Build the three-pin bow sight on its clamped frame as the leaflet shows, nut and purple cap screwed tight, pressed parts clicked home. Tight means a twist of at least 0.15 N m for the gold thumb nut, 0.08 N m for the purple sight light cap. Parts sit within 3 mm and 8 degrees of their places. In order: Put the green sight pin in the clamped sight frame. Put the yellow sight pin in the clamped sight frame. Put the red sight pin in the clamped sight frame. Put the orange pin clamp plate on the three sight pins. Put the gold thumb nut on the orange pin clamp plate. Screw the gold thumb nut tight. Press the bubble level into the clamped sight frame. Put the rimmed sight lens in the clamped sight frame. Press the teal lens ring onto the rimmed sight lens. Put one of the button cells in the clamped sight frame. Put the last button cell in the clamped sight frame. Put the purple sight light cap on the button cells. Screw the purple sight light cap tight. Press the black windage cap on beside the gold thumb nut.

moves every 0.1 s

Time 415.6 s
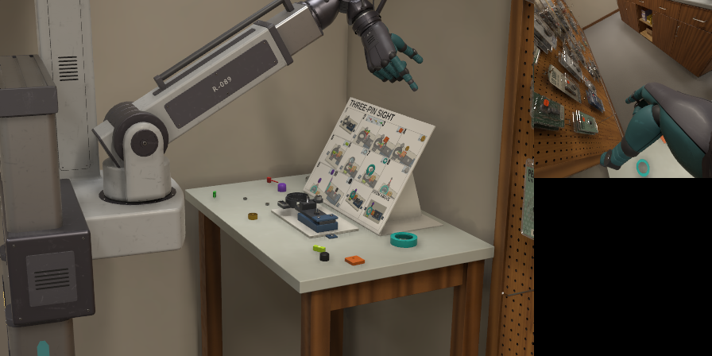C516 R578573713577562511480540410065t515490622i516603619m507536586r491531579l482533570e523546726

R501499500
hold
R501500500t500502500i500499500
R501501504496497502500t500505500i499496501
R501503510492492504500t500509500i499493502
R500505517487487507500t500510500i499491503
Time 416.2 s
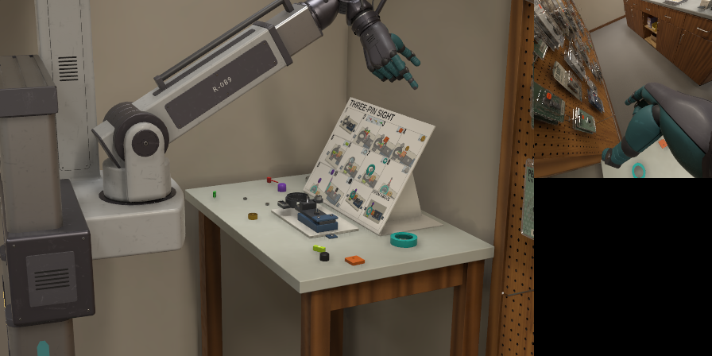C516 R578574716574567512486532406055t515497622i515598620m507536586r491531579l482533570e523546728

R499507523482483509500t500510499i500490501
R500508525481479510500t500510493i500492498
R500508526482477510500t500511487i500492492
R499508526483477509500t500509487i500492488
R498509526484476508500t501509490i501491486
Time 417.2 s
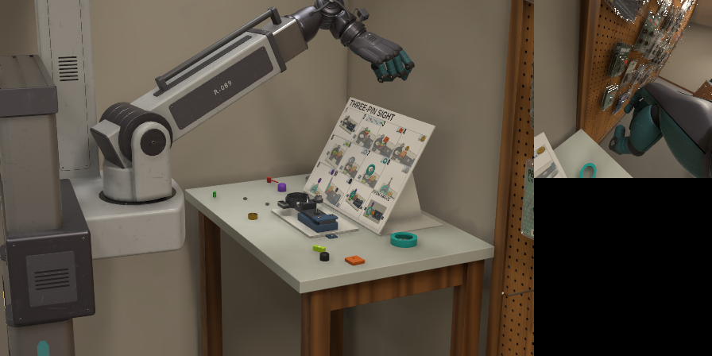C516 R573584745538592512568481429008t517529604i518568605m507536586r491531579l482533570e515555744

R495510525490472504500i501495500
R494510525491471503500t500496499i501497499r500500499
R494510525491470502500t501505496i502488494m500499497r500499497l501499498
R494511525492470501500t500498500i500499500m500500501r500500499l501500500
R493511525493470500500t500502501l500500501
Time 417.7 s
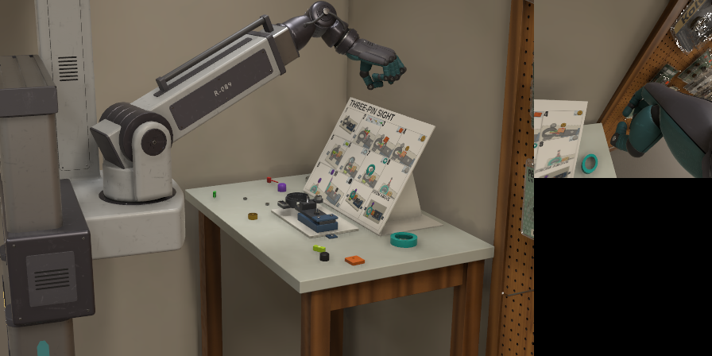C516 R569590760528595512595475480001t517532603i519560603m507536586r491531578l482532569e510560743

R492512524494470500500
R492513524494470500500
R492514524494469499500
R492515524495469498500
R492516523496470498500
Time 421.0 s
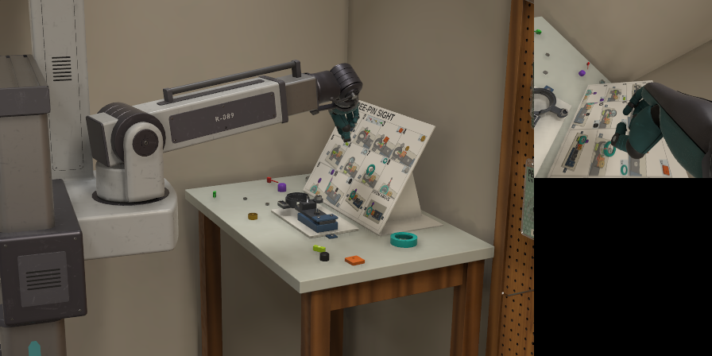C516 R549629800525594523483481597003t517532604i518564605m507536587r491531578l481532570e521589748

B450506500
B450506500
B457506500
B469504500
B484502500
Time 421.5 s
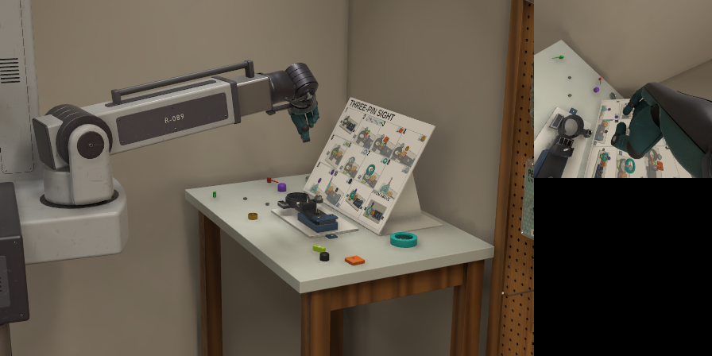C516 R522628795526594523482481597003t517532604i518564605m507536587r491531578l481532570e498589744

R504501499
hold
hold
hold
R495501501499496499500
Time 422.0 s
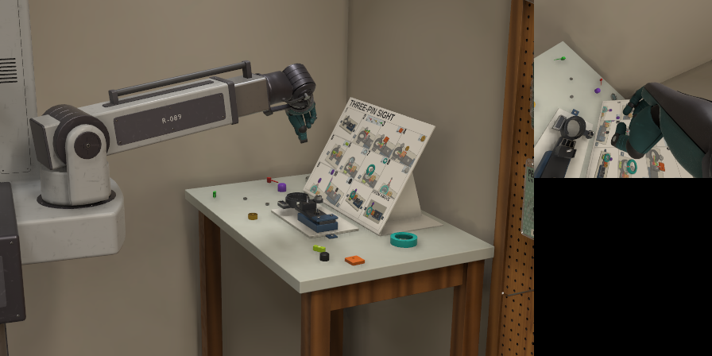C516 R522628795526594523483481597003t517532604i518564605m507536587r491531578l481532570e496588743

R489504503498491499500
R480506505497484498500
R472508507496478496500
R468509508495476496500
R467510509495475496500
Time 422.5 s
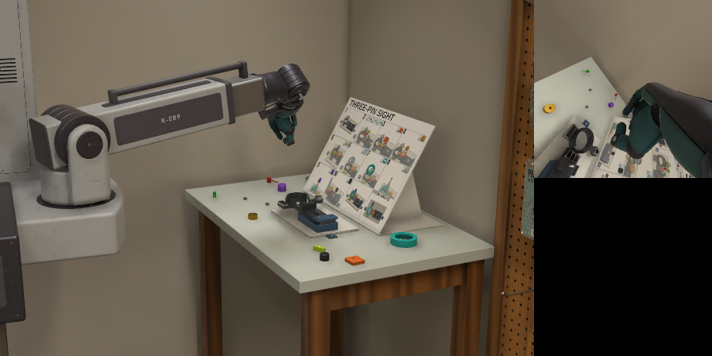C516 R511631798524594524457488589003t517532604i518564605m507536587r491531578l481532570e493589749

R467510509495474496500
R467510508495474496500
R467510508496474497500
R468509509497475498500
R469509508498475499500
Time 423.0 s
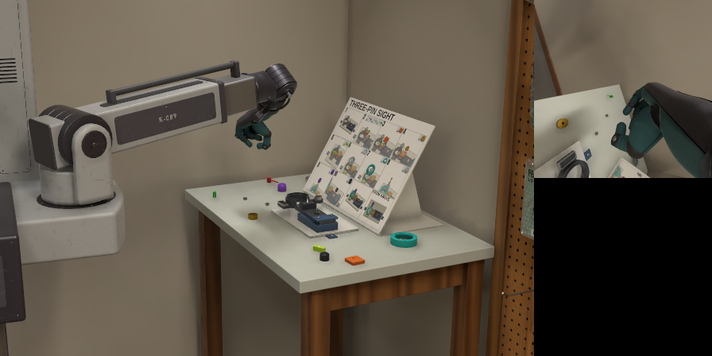C516 R491637804519594528417500556003t517532604i518564605m507536587r491531578l481532570e487591760

R470509508499475500500
R474508507500477501500
R479507505501481501500
R485505503501487501500
R491503502501492501500
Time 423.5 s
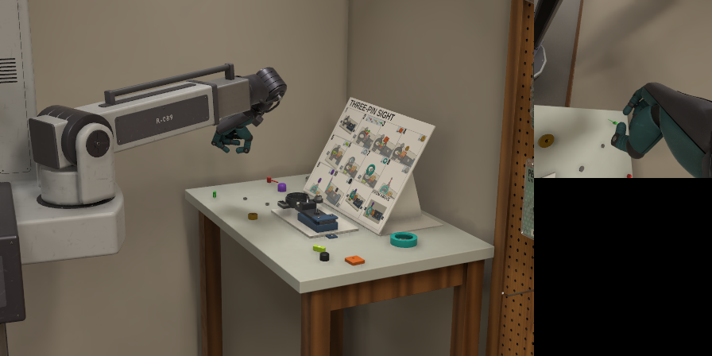C516 R477641807508594533402501522003t517532604i518564605m507536587r491531578l481532570e483594770

hold
R500500500500499501500
R501500499
hold
hold
hold
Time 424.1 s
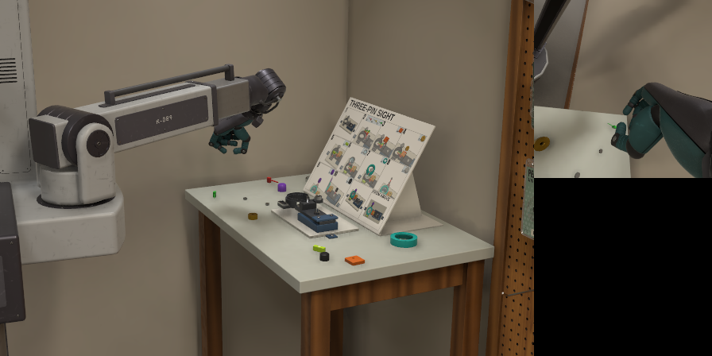C516 R475641808506594534402500518003t517532604i518564605m507536587r491531578l481532570e483595771

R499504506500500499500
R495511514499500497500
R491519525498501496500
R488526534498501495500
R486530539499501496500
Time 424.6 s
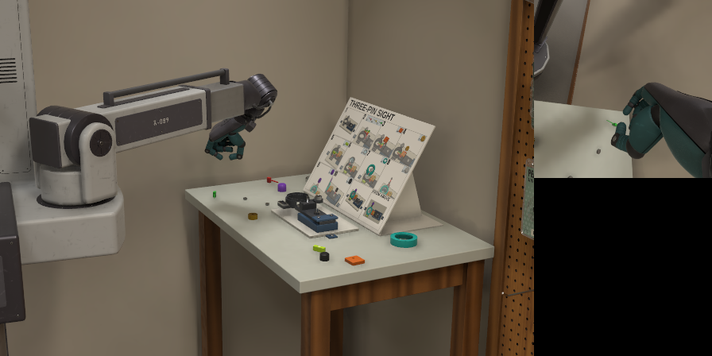C516 R472650818512594531402506519003t517532604i518564605m507536587r491531578l481532570e478600781

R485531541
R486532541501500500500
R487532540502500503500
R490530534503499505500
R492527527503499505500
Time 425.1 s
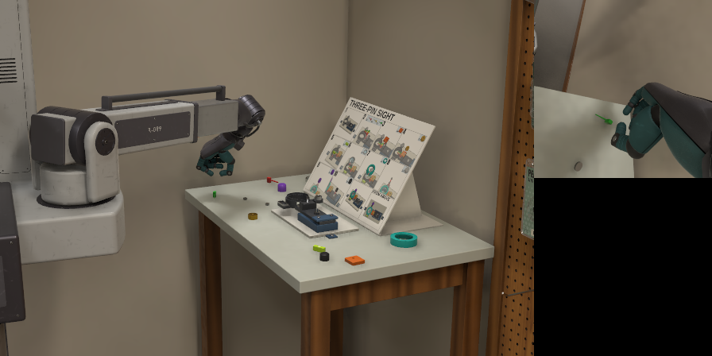C516 R464667840510594532402504519003t517532604i518564605m507536587r491531578l481532570e474615801

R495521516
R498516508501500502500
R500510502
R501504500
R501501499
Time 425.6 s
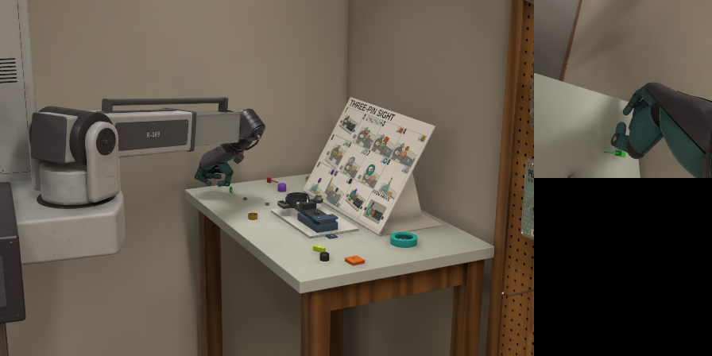C516 R462675845506594533402500518003t517532604i518564605m507536587r491531578l481532570e475623805

hold
hold
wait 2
R503492501
R507485506500498499500
R516486516500495498500
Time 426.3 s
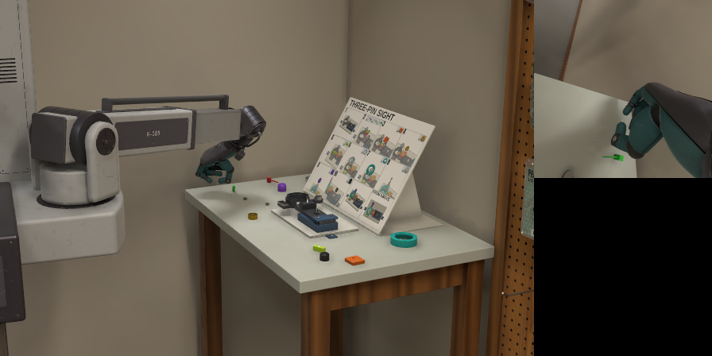C516 R464672846507594533402501517003t517532604i518564605m507536587r491531578l481532570e476620806

R524492527500493497500
R526499529500492500500
R524504525500492502500
R516509515500495502500
R508511506501498501500
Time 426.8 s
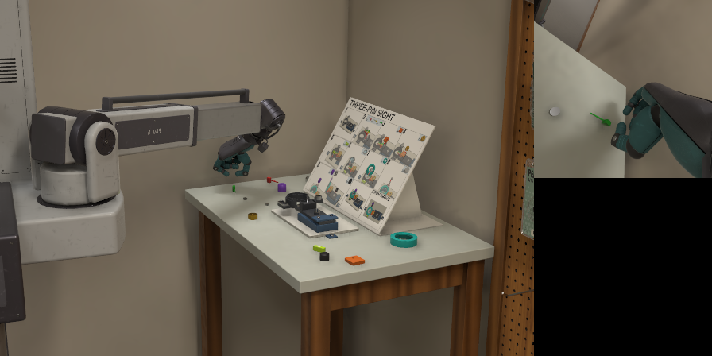C516 R475672859502594534400501504003t517532604i518564605m507536587r491531578l481532570e489621823

R503508501
R501504499
hold
hold
R501500500
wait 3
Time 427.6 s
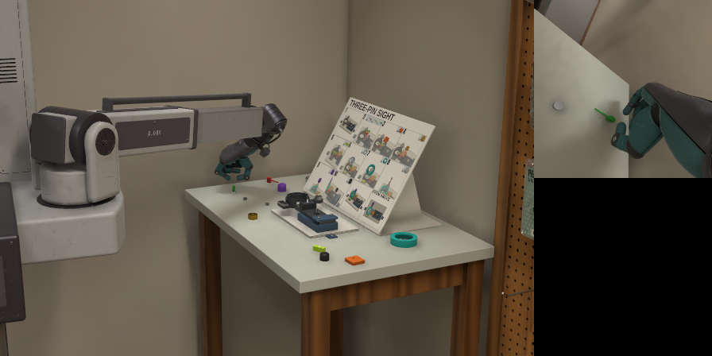C516 R475674859502594535400501504003t517532604i518564605m507536587r491531578l481532570e490623823

R501504499500500501500
R501508499
R501511499500501500500
R500512499
R500510499
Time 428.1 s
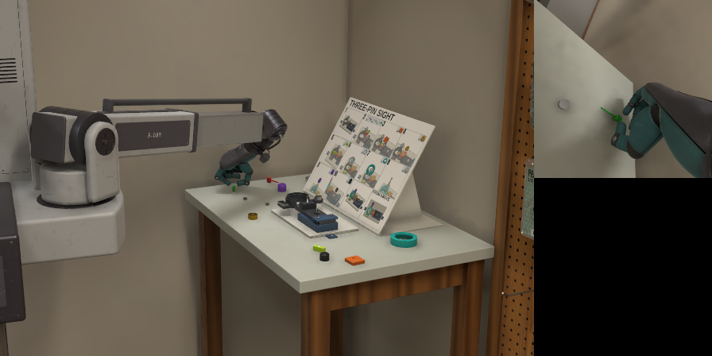C516 R475679859502594534400500505003t517532604i518564605m507536587r491531578l481532570e490627823

R501507499
hold
hold
hold
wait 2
Rt500503500i500496499
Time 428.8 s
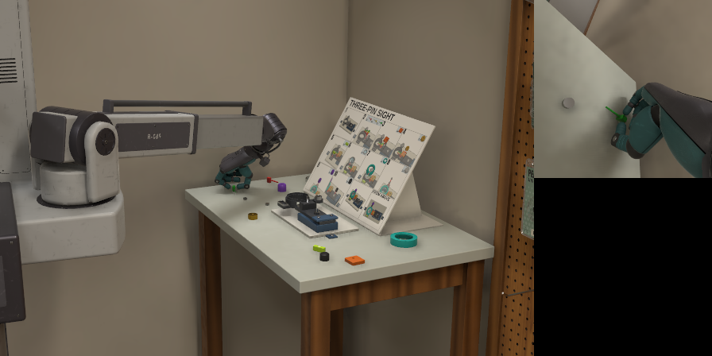C516 R475681859502594534400500505003t517532604i518564605m507536587r491531578l481532570e490629823

Rt500505500i500495499
Ri501495499
Ri501495499
Ri501495499
Rt500499500i500499500
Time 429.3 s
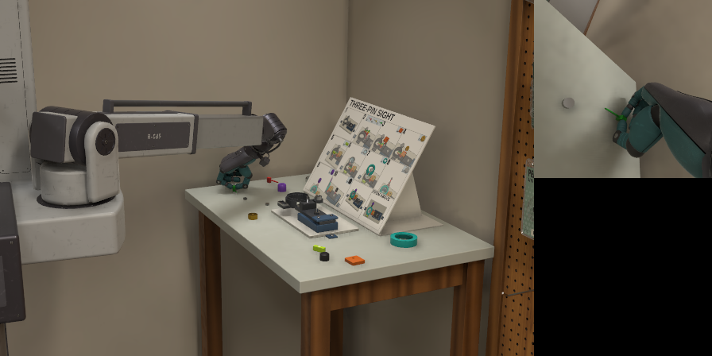C516 R475681859502594534400500505000t517536604i519557604m507536587r491531578l481532570e490629823

Rt500500498i500498498m500500498r500500498l501500499
Rt501502498m500498496r500499496l502499496
Rm500498496
Rt501504499i501496499m500498496r500499496l502499496
Rt500503499m500498496r500499496l501499496
